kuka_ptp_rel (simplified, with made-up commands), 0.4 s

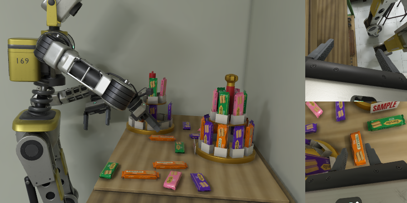R joints 61 36 -93 120 15 -91 -82, 453 -127 917, 70 -13 -71, -19 -98 0, 46. L joints -25 7 1 134 48 -104 71, 212 113 858, -5 -62 -78, -82 47 -32, 110. Torso joints 470. Base. Camera 180 -1387 1292, 19 96 -20, 98 -19 4

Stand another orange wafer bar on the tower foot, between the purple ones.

R: PTP_REL {A1 -2.98, A2 -0.84, A3 -2.16, A4 -4.01, A5 -3.94, A6 3.43, A7 1.67}
